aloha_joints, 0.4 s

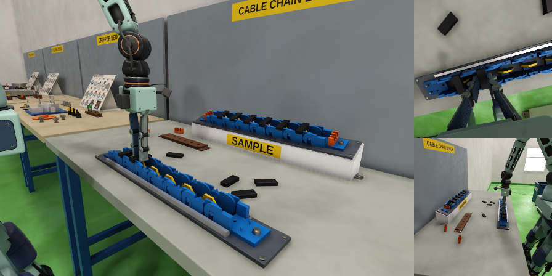R joints -11 28 -30 134 35 25 -49, 353 -96 66, -1 1 -100, -1 -100 -1, 22. Torso joints 425. Base. Camera 39 -666 282, 69 68 -26, 70 -71 2
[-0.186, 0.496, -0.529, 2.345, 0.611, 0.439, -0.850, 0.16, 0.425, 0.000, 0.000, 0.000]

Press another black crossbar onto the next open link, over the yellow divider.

[-0.176, 0.504, -0.518, 2.345, 0.620, 0.431, -0.859, 0.24, 0.426, 0.000, 0.000, 0.000]
